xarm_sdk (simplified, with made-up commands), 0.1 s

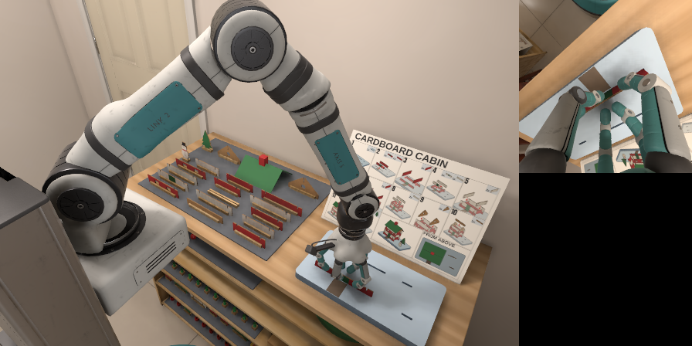R 419 -368 858, 4 0 -100, 100 -8 4, 20, tips 0 -17 146, 41 -13 147, 11 15 147, -11 15 147, -41 -13 147. Base. Camera -161 -499 1577, 67 45 -59, 55 -84 -1
arm.set_servo_cartesian([419.0, -368.4, 858.4, 177.8, -0.5, 85.3])
arm.set_gripper_position(105)
arm.move_thumb(0.0, -16.7, 146.5)
arm.move_index(40.7, -13.3, 146.6)
arm.move_middle(10.8, 14.8, 146.6)
arm.move_ring(-10.8, 14.8, 146.6)
arm.move_little(-40.7, -13.3, 146.6)
base.move(0.0, 0.0, 0.0)

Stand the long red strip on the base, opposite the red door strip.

arm.set_servo_cartesian([430.1, -349.4, 885.4, 177.9, -0.5, 85.3])
arm.set_gripper_position(106)
arm.move_thumb(0.0, -16.6, 146.5)
arm.move_index(40.4, -13.3, 146.5)
arm.move_middle(10.6, 14.6, 146.0)
arm.move_ring(-10.6, 14.6, 146.0)
arm.move_little(-40.4, -13.3, 146.5)
base.move(-0.2, 0.0, 0.0)
